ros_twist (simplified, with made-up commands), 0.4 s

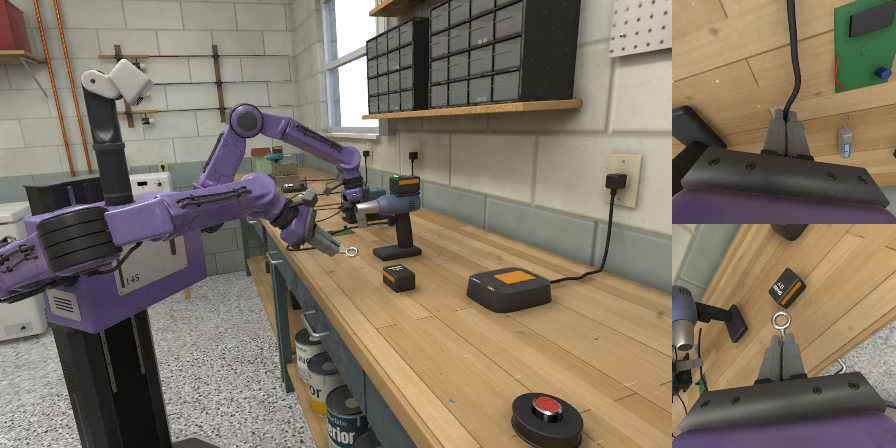R 524 165 104, 53 53 -66, 27 -85 -46, 6. L 429 566 53, 18 6 -98, -32 95 0, 6. Camera 937 -610 383, -44 86 -25, 89 44 -6

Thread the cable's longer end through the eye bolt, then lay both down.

right_twist: {linear: {x: 0.057, y: -0.085, z: 0.034}, angular: {x: 0.52, y: 0.20, z: 0.17}}
right_gripper: {position: 0.000}
left_twist: {linear: {x: -0.083, y: -0.077, z: 0.023}, angular: {x: 0.02, y: -0.12, z: -1.08}}
left_gripper: {position: 0.000}
